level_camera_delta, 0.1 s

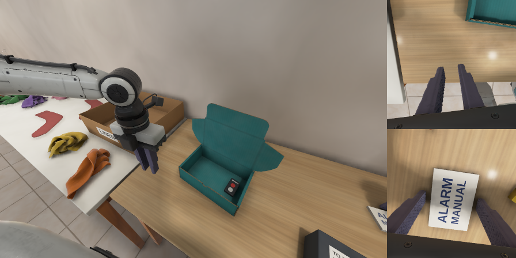R 665 497 143, 0 100 0, -36 0 -93, 93. L -138 349 252, 0 100 0, 93 0 -35, 25. Base. Camera 511, 0 61 79, 100 0 0

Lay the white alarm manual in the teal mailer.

R501499500500500500479 B500500500
